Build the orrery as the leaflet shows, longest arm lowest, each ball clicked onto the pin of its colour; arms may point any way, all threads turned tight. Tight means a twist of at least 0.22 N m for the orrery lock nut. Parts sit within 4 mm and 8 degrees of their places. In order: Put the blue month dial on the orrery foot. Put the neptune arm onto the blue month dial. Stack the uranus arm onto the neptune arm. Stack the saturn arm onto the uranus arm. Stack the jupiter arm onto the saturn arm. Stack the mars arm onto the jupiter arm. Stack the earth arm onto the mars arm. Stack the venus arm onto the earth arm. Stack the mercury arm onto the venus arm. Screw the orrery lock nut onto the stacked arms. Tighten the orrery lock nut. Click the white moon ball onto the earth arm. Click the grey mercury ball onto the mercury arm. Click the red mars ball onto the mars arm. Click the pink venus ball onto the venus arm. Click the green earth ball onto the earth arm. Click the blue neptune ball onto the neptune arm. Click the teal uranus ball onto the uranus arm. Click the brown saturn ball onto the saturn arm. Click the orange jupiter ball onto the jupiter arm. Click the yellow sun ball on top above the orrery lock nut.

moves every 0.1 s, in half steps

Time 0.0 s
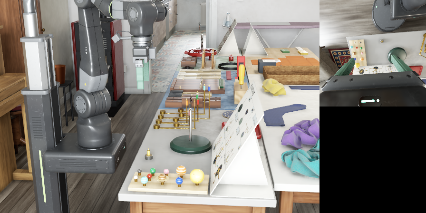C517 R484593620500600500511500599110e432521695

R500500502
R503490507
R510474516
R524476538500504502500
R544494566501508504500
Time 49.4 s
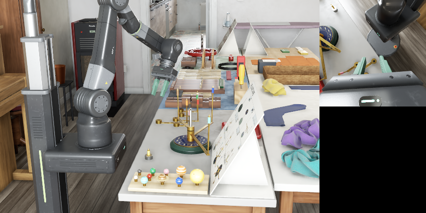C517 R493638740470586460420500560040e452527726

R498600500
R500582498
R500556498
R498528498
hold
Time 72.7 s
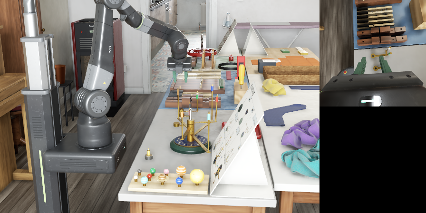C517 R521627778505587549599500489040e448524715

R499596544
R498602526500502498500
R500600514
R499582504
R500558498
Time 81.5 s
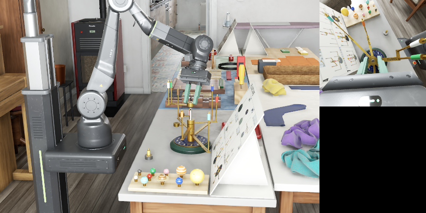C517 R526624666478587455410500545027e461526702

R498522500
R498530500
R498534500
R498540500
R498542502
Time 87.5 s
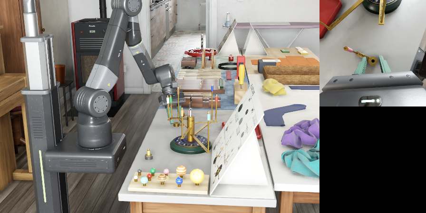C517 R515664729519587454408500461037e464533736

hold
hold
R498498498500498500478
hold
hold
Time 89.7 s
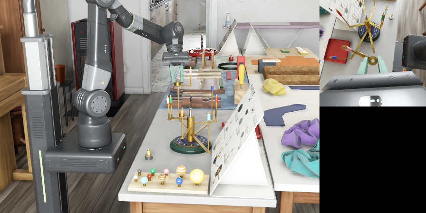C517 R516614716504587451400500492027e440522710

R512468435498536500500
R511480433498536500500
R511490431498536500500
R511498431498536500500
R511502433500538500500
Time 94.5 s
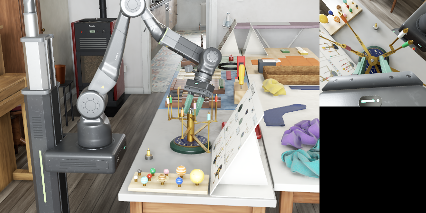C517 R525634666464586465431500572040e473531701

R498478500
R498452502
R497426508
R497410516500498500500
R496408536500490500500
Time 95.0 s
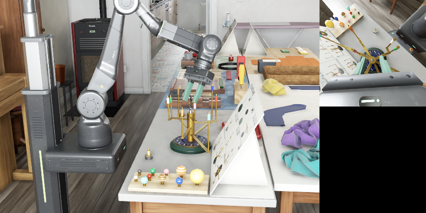C517 R525619668464587465430500572040e465528701

R495418558500484500500
R493446580500482500500
R491478594500480500500
R492504600500478500500
R492520600500476502500
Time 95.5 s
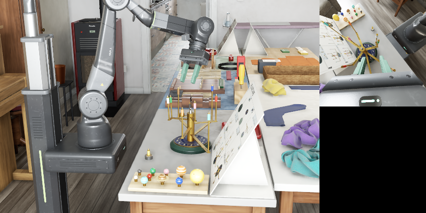C517 R524608690471587459419501558040e455525707

R492532598500476502500
R492540598502476500500
R495542596502474500500
R495542596502474500497
R493544596502474500500
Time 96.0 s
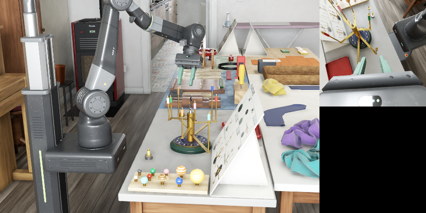C517 R523618716481586453407500537040e456526717

R493546596502474498500
R495546596502474498500
R495546594502476500500
R495550592500476500500
R496554590500476500500
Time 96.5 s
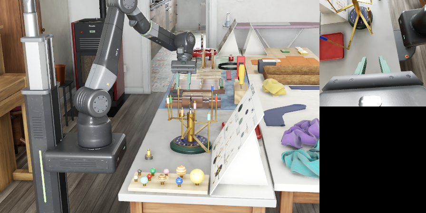C517 R522629740492586450401500516037e460530731

R494560586502478500500
R495566580502480500500
R497576566502482500500
R498582550502486500500
R498572526502492500500
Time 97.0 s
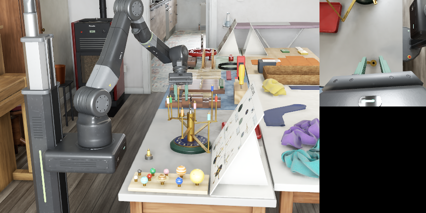C517 R521649763502586449400499496037e465540748

R497554508
R498528500
hold
hold
hold
hold
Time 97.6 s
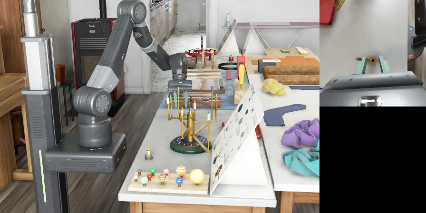C517 R521657764502587450400499495037e467543752

hold
R501500496
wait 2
R498498498
hold
R498500498
R498516500
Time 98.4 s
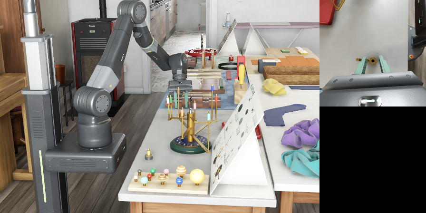C517 R521657764502587450400500495037e467543752

R498530500
R498534500
R498530498
R498518498
hold
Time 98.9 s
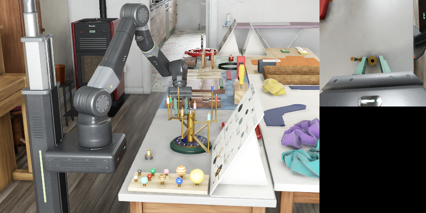C517 R521665764502586450400499495037e470546755

hold
R500498498500500498478
hold
hold
R498498500
hold
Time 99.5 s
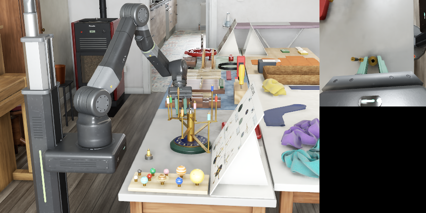C517 R521665764503586450400500495027e470546755

hold
hold
hold
R498476498
R499452496
R500426486
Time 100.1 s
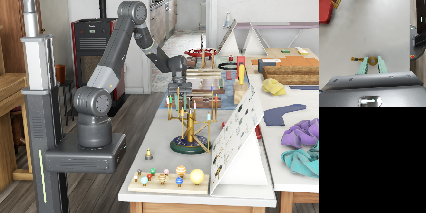C517 R521658763503587450400500495026e468544753

R500410474
R501406454500502500500
R502414438500504500500
R504424426500504502500
R505430418498504500500
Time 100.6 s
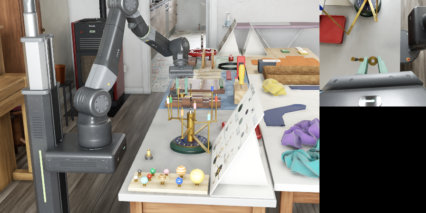C517 R522635748501587451400500497026e460532736

R504438412498506500500
R505444408
R505450406498504500500
R503454403498506500500
R504456401500506500500
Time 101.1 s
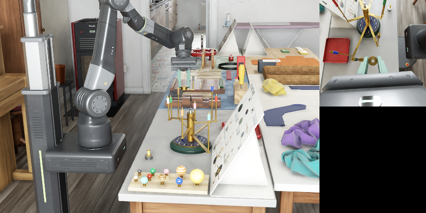C517 R523621723498587450400500502026e452525719

R506456400500504500500
R506456402498504500500
R506456402498506500500
R506458400
R506462400498504500500
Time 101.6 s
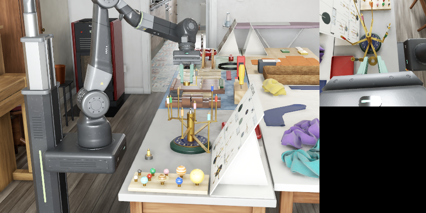C517 R524611698496587451400499506026e445522708

R506468398498504500500
R506478398498504500500
R506498398498504498500
R507522404498504498500
R505554430
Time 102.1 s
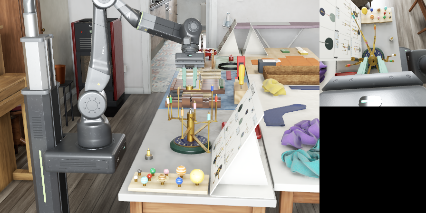C517 R525608671495587451401500511026e444522703

R505576458
R503568482498500500500
R501548496
R500524502
R498508502
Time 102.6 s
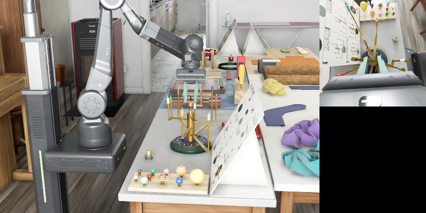C517 R526623665494586450401500511026e452524702

hold
hold
R500510500
R500520500
R500526500
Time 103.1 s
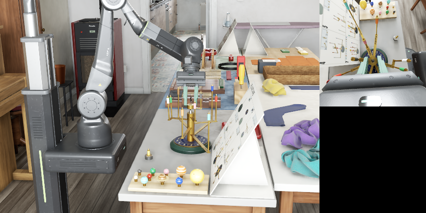C517 R526626665494586450401500511026e454524702

R500526502
R498526502
R498524500
hold
hold
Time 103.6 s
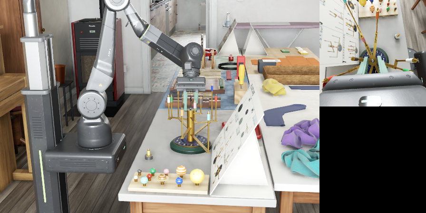C517 R526631665495586450401500511026e457525703

R500502500
R500498500
hold
hold
R498498500500500500513
hold
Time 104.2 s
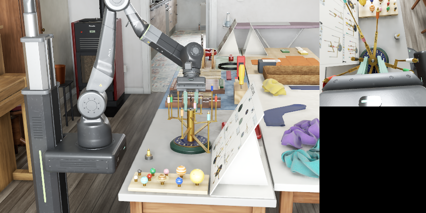C517 R526631665494586450401500511026e457525703

hold
hold
hold
hold
R498478500
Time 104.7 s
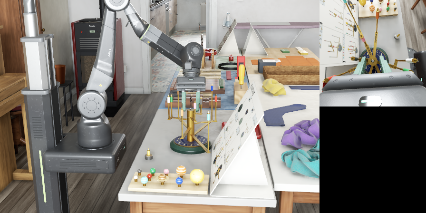C517 R526631665494586450401500511039e457525703

R491458494502500500500
R467454477508492499500
R444466459514486498500
R429492450520480499500
R425518449524476500500
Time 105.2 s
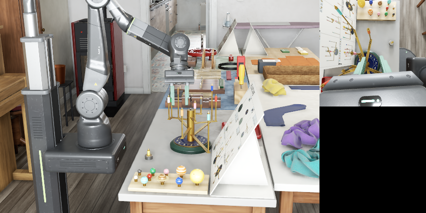C517 R514623656500592461400500499039e440521700

R429532450526474502500
R432534455526474502500
R434536457524474504500
R434540457523474506500
R436552459523474508500
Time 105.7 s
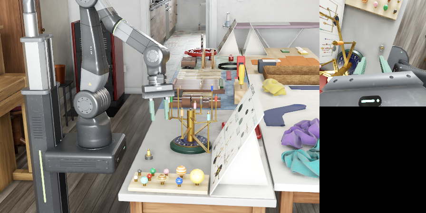C517 R497632645504598483403500477039e433521697

R439564462523476508500
R452578470521478507500
R469586481515482506500
R483576491507490505500
R494554499502496502500
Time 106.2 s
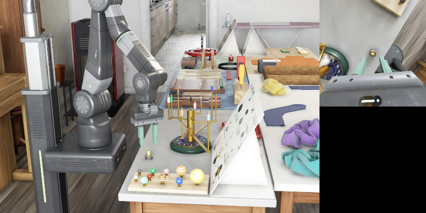C517 R486654638500600500408500460039e448524685

R498528502
hold
hold
hold
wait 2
R502500502
